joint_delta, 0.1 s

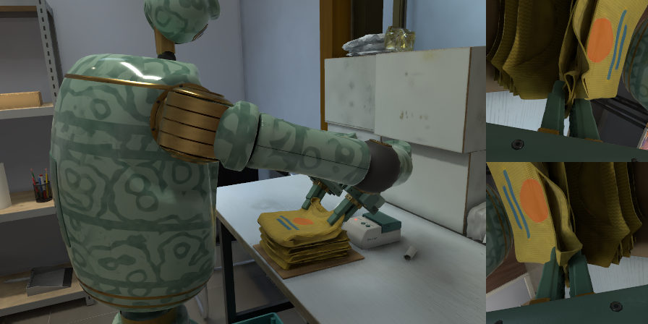R joints 81 12 -84 58 159 -130 9, 456 -57 849, -68 18 -71, 72 0 -69, 7. L joints 83 13 -89 58 162 -129 6, 455 66 848, -69 -17 -71, -72 1 70, 7. Torso joints 268. Base. Camera -57 -815 1228, 34 91 -24, 93 -36 -6

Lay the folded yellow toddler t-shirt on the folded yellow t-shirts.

R500504500507501501502523 L501502500505501501502523 B500500500
